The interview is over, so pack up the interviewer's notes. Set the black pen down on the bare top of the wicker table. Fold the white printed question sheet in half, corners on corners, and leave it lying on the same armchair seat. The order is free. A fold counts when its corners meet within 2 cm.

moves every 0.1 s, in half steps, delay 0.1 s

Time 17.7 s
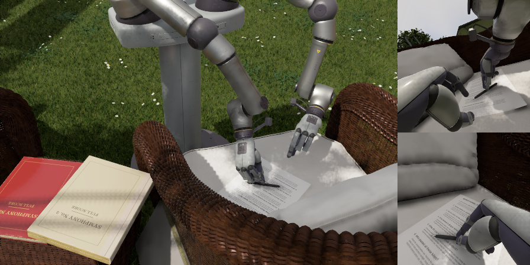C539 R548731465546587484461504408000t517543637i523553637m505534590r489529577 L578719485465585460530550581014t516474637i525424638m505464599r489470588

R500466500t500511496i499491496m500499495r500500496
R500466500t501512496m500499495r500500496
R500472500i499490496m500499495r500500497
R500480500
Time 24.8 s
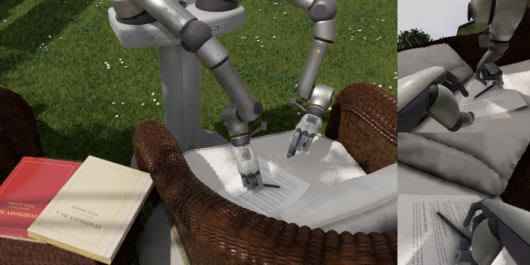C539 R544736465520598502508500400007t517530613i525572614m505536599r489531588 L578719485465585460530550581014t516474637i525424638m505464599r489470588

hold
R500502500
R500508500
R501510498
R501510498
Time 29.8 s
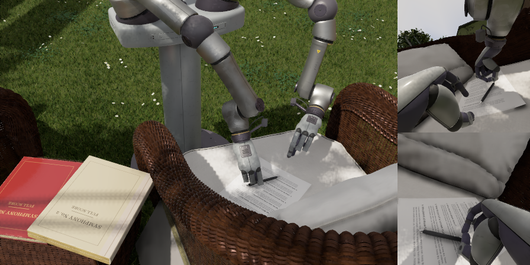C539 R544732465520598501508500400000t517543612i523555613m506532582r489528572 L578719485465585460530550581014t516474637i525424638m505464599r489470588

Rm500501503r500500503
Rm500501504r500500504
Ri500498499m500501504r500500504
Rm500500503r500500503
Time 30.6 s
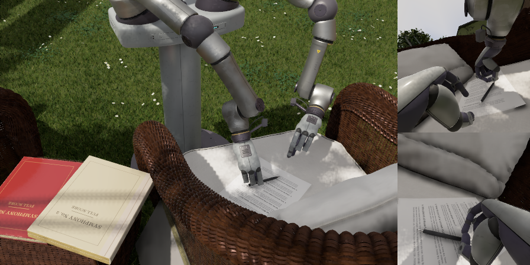C539 R544732465520598501508500400000t517543613i523554614m506533588r489528578 L578719485465585460530550581014t516474637i525424638m505464599r489470588

hold
hold
hold
hold
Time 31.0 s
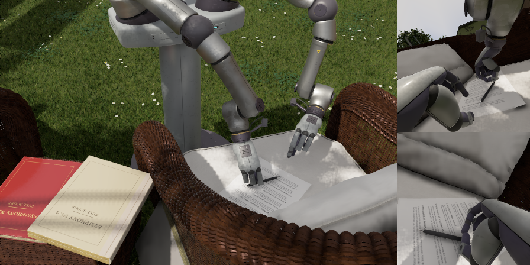C539 R544732465520598501508500400000t517543612i523554614m506533588r489528578 L578719485465585460530550581014t516474637i525424638m505464599r489470588

hold
hold
hold
hold
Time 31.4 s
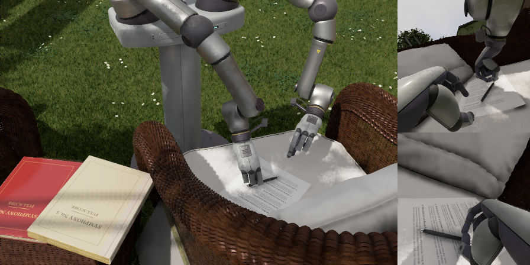C539 R544732465520598501508500400000t517543612i523554614m506533588r489528578 L578719485465585460530550581014t516474637i525424638m505464599r489470588

hold
hold
hold
hold
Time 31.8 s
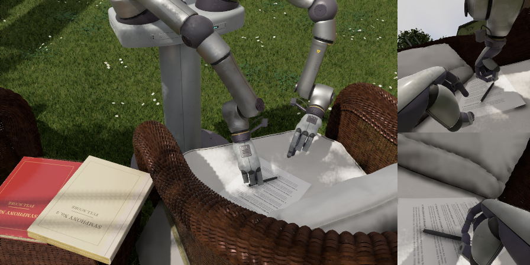C539 R544732465520598501508500400000t517543612i523554614m505533588r489528578 L578719485465585460530550581014t516474637i525424638m506464599r489470588

hold
hold
R502500501499496502500
R503500500499492502500t500499501i500503500m500501502r500501502
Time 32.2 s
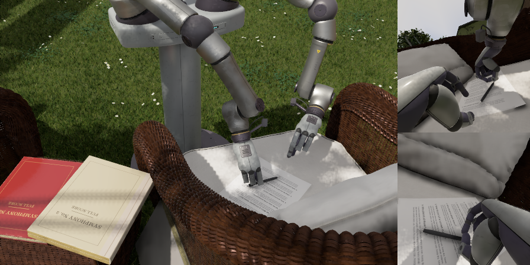C539 R544732465520598501508499400000t517543612i523554614m506533588r489528578 L578719485465585460530550581014t516474637i525424638m505464599r489470588

R507502501499488504500t500494501i501510501m500502507r500502506
R507502501498484506500t500490501i501515501m500503509r500502509
R509502502498480506500t500491500i501513500m500503508
R509502502498480506500t501494500r500501504
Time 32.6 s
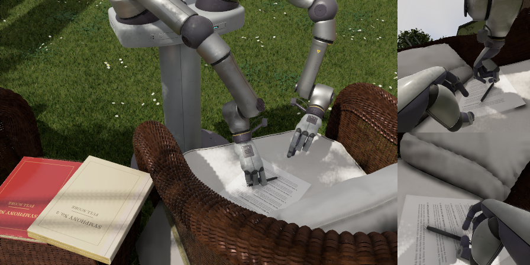C539 R545732465516599502518499402000t517535613i524567615m505535596r489530586 L578719485465585460530550581014t516474637i525424638m505464599r489470588

R509502502499480507500
R509502502499480507500t500499500
R510502501498480506500
R511502502498480506500
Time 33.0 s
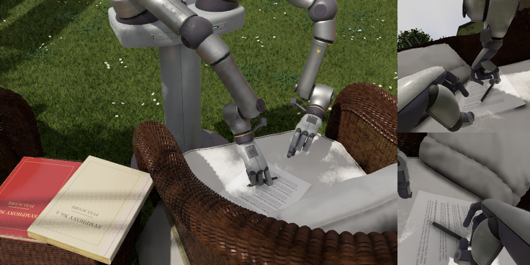C539 R547733466511599502533499406006t517531613i525571614m505537599r489531588 L578719485465585460530550581014t516474637i525424638m506464599r489470588

R510502504498480506500
R509502502498480506500
R510502501498482506500
R510502501498482506500
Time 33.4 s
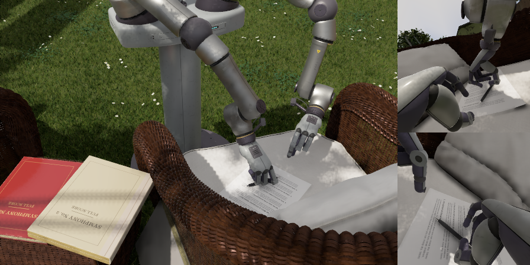C539 R549733466506600502547499412006t517531613i525571614m506537599r489531588 L578719485465585460530550581014t516474637i525424638m506464599r489470588

R510502501498480506500
R509502502499482504500
R504510501499488504500
R503516500500492503500
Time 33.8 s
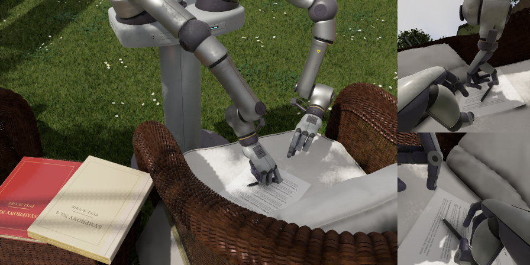C539 R550734467502600501558500418006t517531613i525571614m506537599r489531588 L578719485465585460530550581014t516474637i525424638m505464599r489470588

R501512498
hold
hold
R500502500
R500506500
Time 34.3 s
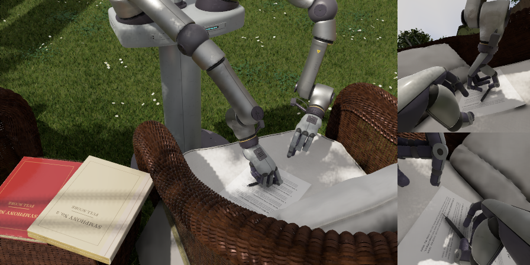C539 R551736467500600501561500421006t517531613i525571614m506537599r489531588 L578719485465585460530550581014t516474637i525424638m506464599r489470588

R500510500
R500510500
R500510500
R500510500
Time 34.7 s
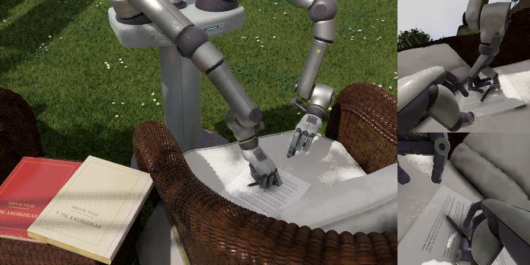C539 R551738467500600501561501420006t517531613i525571614m506537599r489531588 L578719485465585460530550581014t516474637i525424638m506464599r489470588

R499512502
R500510500
R500500500
Ri500500501
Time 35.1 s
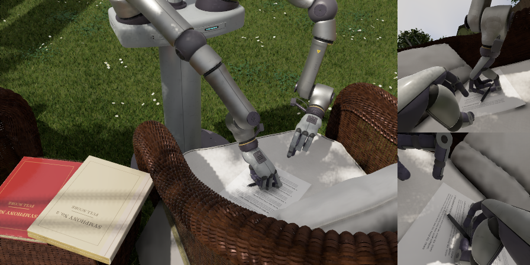C539 R551740467500600501561501420006t517531613i525571614m505537599r489531588 L578719485465585460530550581014t516474637i525424638m506464599r489470588

hold
hold
hold
hold
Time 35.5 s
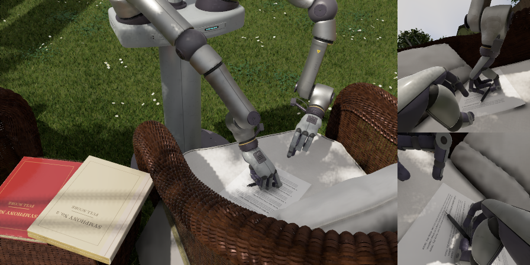C539 R551739467500600501561500420006t517531613i525571614m506537599r489531588 L578719485465585460530550581014t516474637i525424638m506464599r489470588

Rt501500500
Rt501501500i500499500
Rt500505500i499495500
R500502500
Ri500495500
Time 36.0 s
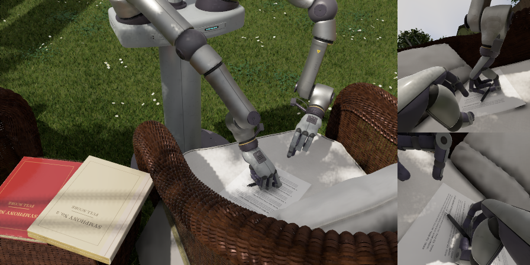C539 R551739467500600501561500420002t517534613i525568614m505537599r489531588 L578719485465585460530550581014t516474637i525424638m506464599r489470588

Rt500502500i499495500
Rt500502500i499495500
R500504500t500502500i499495500
Rt500503500i499495500
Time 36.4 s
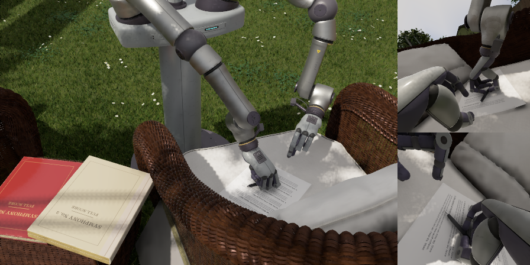C539 R551739467500600501561500420000t517536613i524563614m506537599r489531588 L578719485465585460530550581014t516474637i525424638m506464599r489470588

R500502500t500500499i500499499
Rt501503498i500497498m500499497r500499497
R499502502i500496498m500498495r500498495
Rm500498495
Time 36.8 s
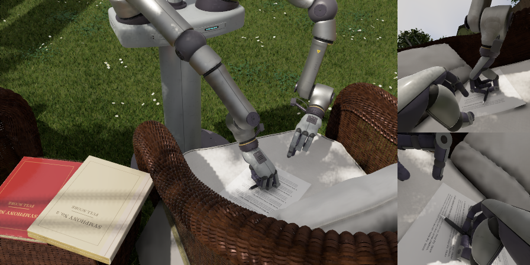C539 R551739467500600501561501420000t517537612i524561614m506536598r489531587 L578719485465585460530550581014t516474637i525424638m506464599r489470588

R500502500t500502500m500498495r500499495
Rm500498495r500499495
Rt500502499i500497499m500498495r500499495
Rt500502499i500496499m500498495r500499495
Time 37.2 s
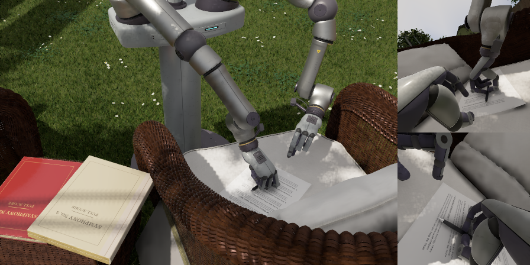C539 R551739467500600501561501420000t517540613i524560614m506533590r489528580 L578719485465585460530550581014t516474637i525424638m505464599r489470588

Rm500499495r500499495
hold
Rt500503498m500500496r500500497
hold
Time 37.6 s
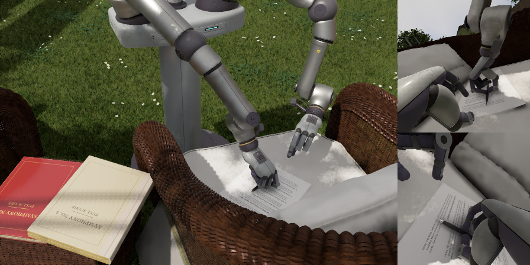C539 R551739467500600501561500420000t517540613i524559614m506532585r489527575 L578719485465585460530550581014t516474637i525424638m505464599r489470588

Rm500500497r500501498
hold
hold
R499496502
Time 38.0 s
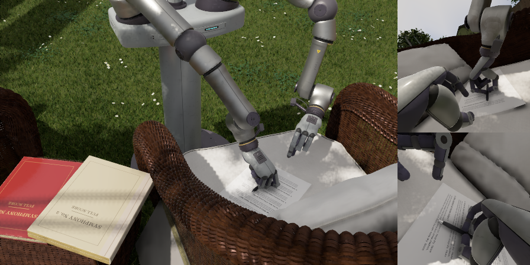C539 R551739467500600501561500420000t517540613i524559614m506532582r489528572 L578719485465585460530550581014t516474637i525424638m505464599r489470588

R499490502
R500486500
R501482498
R500480500
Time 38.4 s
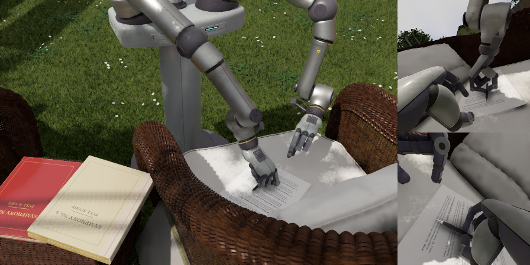C539 R551737467500600501561500420000t517540613i524560614m506532582r489528572 L578719485465585460530550581014t516474637i525424638m505464599r489470588

R499480502
R500482500
R500480500
R499480502
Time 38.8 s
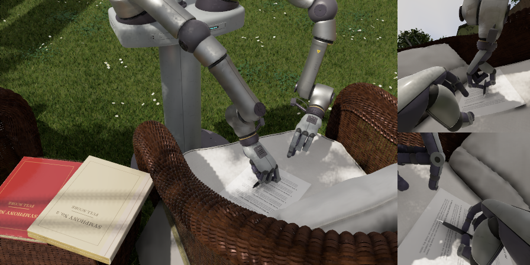C539 R551733467500600501561500420000t517540613i524560614m506532582r489528572 L578719485465585460530550581014t516474637i525424638m505464599r489470588

R500478500
R500476500
R500474500
R500484503
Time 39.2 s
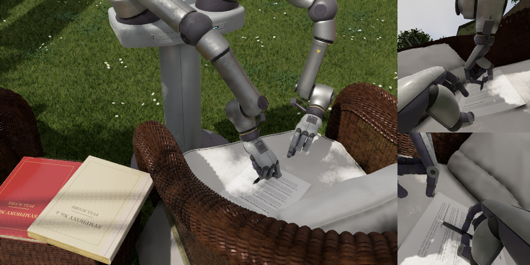C539 R551729467501600501561500420000t517540613i524560614m505532582r489528572 L578719485465585460530550581014t516474637i525424638m505464599r489470588

hold
R499500502
hold
hold
R493490499498504499500
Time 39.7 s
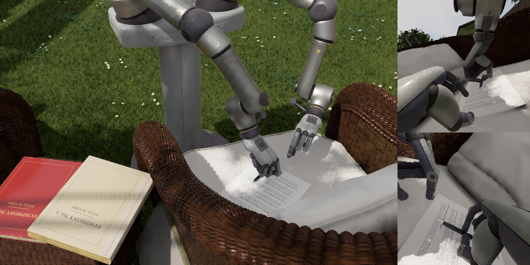C539 R551727467500600501561500420000t517540613i524560614m505532582r489528572 L578719485465585460530550581014t516474637i525424638m506464599r489470588

R484478500496506499500
R472456502493510496500
R461436503488516495500
R452418501487520494500
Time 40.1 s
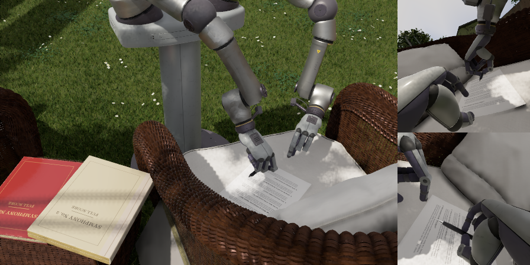C539 R546719467503600497556496417000t517540613i524560614m505532582r489528572 L578719485465585460530550581014t516474637i525424638m506464599r489470588

R445410503487522494500
R442408503485522493500
R442406503484522494500
R441408501485524495500
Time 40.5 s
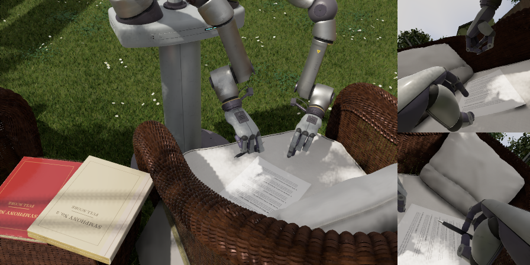C539 R535700467508599485541483410000t517540613i524560614m506532582r489528572 L578719485465585460530550581014t516474637i525424638m505464599r489470588

R441410501485524495500
R438410502484524494500
R435412499485524495500
R429418497487524497500
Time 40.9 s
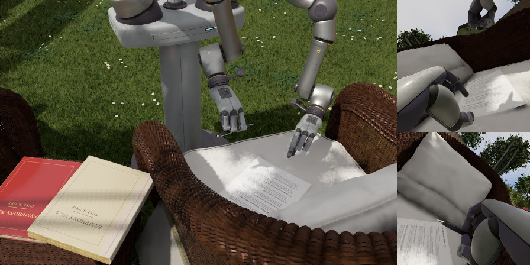C539 R522680466510596473524471407000t517540613i524560614m505532582r489528572 L578719485465585460530550581014t516474637i525424638m505464599r489470588

R422424496488524495500
R415432495488524495500
R409440492490524496500
R403450490491522498500
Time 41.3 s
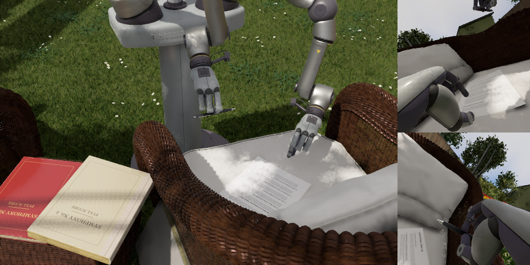C539 R505663465509593463507463408000t517540613i524560614m506532582r489528572 L578719485465585460530550581014t516474637i525424638m505464599r489470588

R397460487493522499500
R394472485494522500500
R395480483496520502500
R394486482499518502500
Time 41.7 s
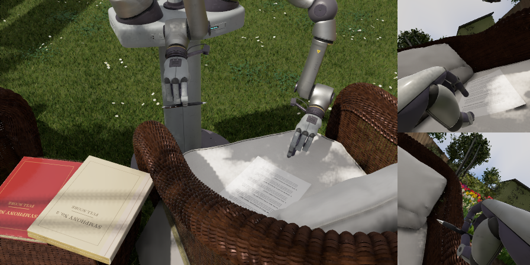C539 R486656462505591458494459409000t517540613i524560614m505532582r489528572 L578719485465585460530550581014t516474637i525424638m505464599r489470588

R394492482500516500500
R394496482499516502500
R392498484499516502500
R394500485500514500500
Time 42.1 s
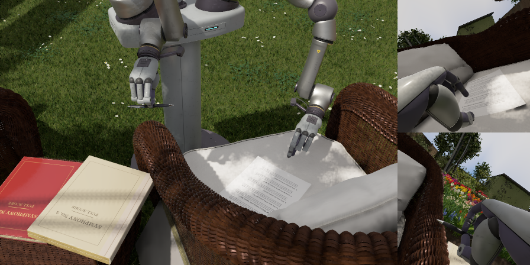C539 R463654458500591458483458411000t517540613i524560614m506532582r489528572 L578719485465585460530550581014t516474637i525424638m506464599r489470588

R396504489500514500500
R393512495499514502500
R395522502502512501500
R398532507502510501500
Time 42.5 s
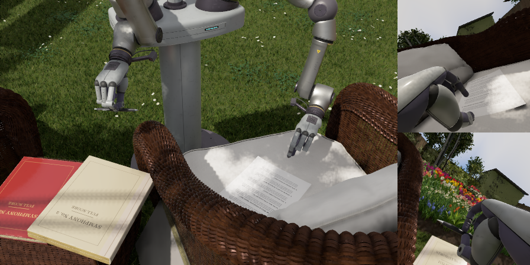C539 R436655456495591458472458413000t517540613i524560614m506532582r489528572 L578719485465585460530550581014t516474637i525424638m505464599r489470588

R402542515502510501500
R408552524503508500500
R416560530503504500500
R425568538503502500500
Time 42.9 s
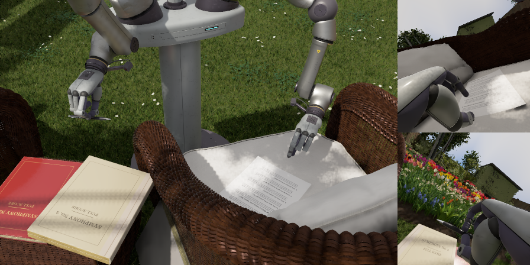C539 R415665459492592460467460414000t517540613i524560614m505532582r489528572 L578719485465585460530550581014t516474637i525424638m506464599r489470588

R432572542503500500500
R438578547503498500500
R444578549503498500500
R448580550504498498500
